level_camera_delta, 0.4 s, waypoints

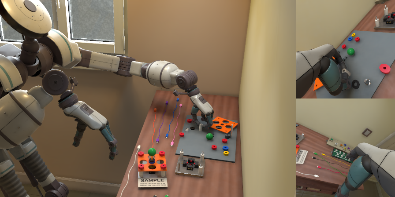R -170 740 1108, 0 100 0, 92 0 -40, 119, tips 21 -14 152, 30 130 154, 6 130 155. L 281 1032 1736, 0 100 0, -79 0 61, 2, tips 24 -40 133, 27 -72 135, 9 -54 84. Base. Camera 1059, 0 45 89, 100 -1 0

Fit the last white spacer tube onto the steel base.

R500500500 L500489499500500500498t501496499i501504498m500499495 B500500500
